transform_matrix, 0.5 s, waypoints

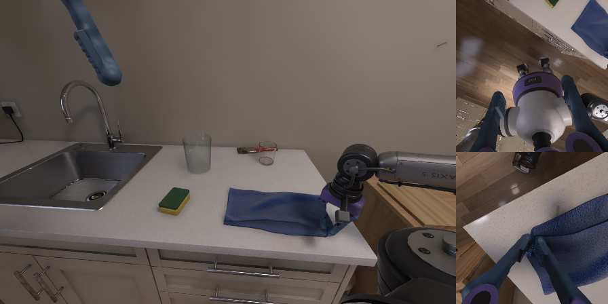R 205 -504 17, 5 0 -100, 100 8 5, 5. L 306 -31 416, 0 0 -100, 0 -100 0, 100. Camera 110 -58 421, 69 -58 -44, -64 -77 0
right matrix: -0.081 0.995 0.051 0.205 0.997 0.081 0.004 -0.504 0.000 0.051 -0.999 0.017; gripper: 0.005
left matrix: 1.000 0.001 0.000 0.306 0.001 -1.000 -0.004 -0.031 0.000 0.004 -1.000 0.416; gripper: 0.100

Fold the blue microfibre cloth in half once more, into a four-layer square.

right matrix: -0.081 0.996 0.043 0.209 0.997 0.081 0.009 -0.503 0.006 0.043 -0.999 0.023; gripper: 0.000
left matrix: 1.000 0.001 0.000 0.307 0.001 -1.000 -0.003 -0.032 0.000 0.003 -1.000 0.416
